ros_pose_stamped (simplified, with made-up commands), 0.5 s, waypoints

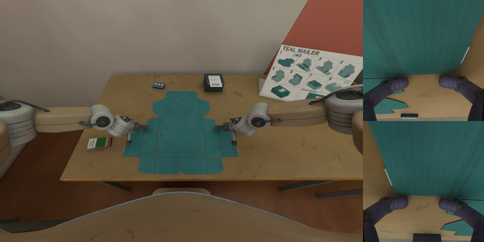R 482 -246 1, 50 0 -87, 1 100 0, 44, tips 0 -30 130, 0 30 130. L 484 244 1, 51 -1 -86, 0 100 -1, 43, tips 0 30 130, 0 -29 131. Base. Head 0 55. Camera 91 0 632, 57 0 -82, 0 -100 0
right_pose: {position: {x: 0.4816, y: -0.2459, z: 0.0013}, orientation: {x: 0.003, y: 0.966, z: 0.000, w: 0.259}}
right_gripper: {position: 0.0436}
right_thumb: {thumb_x: 0.0000, thumb_y: -0.0304, thumb_z: 0.1300}
right_index: {index_x: 0.0000, index_y: 0.0298, index_z: 0.1304}
left_pose: {position: {x: 0.4841, y: 0.2444, z: 0.0013}, orientation: {x: 0.001, y: 0.965, z: -0.004, w: 0.262}}
left_gripper: {position: 0.0431}
left_thumb: {thumb_x: 0.0000, thumb_y: 0.0302, thumb_z: 0.1300}
left_index: {index_x: 0.0000, index_y: -0.0295, index_z: 0.1306}
base: {forward: 0.0000, left: 0.0000, turn_left: 0.000}
head: {pan: 0.000, tilt: 0.961}

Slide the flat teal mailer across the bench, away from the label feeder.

right_pose: {position: {x: 0.4837, y: -0.2458, z: -0.0005}, orientation: {x: 0.003, y: 0.966, z: -0.001, w: 0.257}}
right_gripper: {position: 0.0441}
right_thumb: {thumb_x: 0.0000, thumb_y: -0.0310, thumb_z: 0.1302}
right_index: {index_x: 0.0000, index_y: 0.0301, index_z: 0.1308}
left_pose: {position: {x: 0.4851, y: 0.2448, z: -0.0017}, orientation: {x: 0.002, y: 0.966, z: -0.003, w: 0.260}}
left_gripper: {position: 0.0448}
left_thumb: {thumb_x: 0.0000, thumb_y: 0.0312, thumb_z: 0.1300}
left_index: {index_x: 0.0000, index_y: -0.0305, index_z: 0.1316}
base: {forward: -0.0173, left: -0.0006, turn_left: 0.001}
